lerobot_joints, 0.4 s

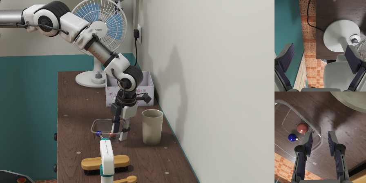R joints 106 34 52 -3 -64 -62, 590 -534 846, -13 21 -97, 51 -83 -24, 32. L joints 130 0 64 0 -66 0, 680 247 1075, 0 0 -100, 0 -100 0, 96. Torso joints 662. Camera 413 -1932 1551, 16 92 -37, 99 -16 2
{"right_j1.pos": 106.1, "right_j2.pos": 33.8, "right_j3.pos": 52.3, "right_j4.pos": -2.9, "right_j5.pos": -63.7, "right_j6.pos": -61.9, "right_grip.pos": 33, "left_j1.pos": 130.3, "left_j2.pos": 0.1, "left_j3.pos": 64.0, "left_j4.pos": 0.0, "left_j5.pos": -66.1, "left_j6.pos": 0.0, "left_grip.pos": 100, "t1.pos": 662.4}

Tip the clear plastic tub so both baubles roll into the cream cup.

{"right_j1.pos": 106.1, "right_j2.pos": 33.9, "right_j3.pos": 52.3, "right_j4.pos": -2.9, "right_j5.pos": -63.7, "right_j6.pos": -61.9, "right_grip.pos": 0, "left_j1.pos": 130.2, "left_j2.pos": 0.1, "left_j3.pos": 63.9, "left_j4.pos": 0.0, "left_j5.pos": -66.2, "left_j6.pos": 0.0, "left_grip.pos": 100, "t1.pos": 662.3}
